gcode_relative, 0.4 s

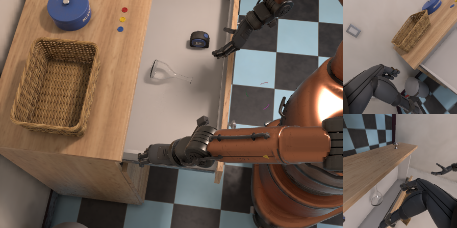R 420 -218 188, 76 -16 -63, 14 99 -8, 81, tips 12 -11 103, 17 89 104, 3 90 105, -11 90 103. L 543 231 317, 0 0 -100, -100 0 0, 81, tips 13 10 103, 18 -89 104, 3 -89 105, -11 -90 102. Camera 435 521 1361, 9 -37 -92, -99 -14 -4

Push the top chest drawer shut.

T1 G91 G1 X-79.2 Y-20.6 Z-27.8 A2.8 B-0.9 C4.9 S80.6
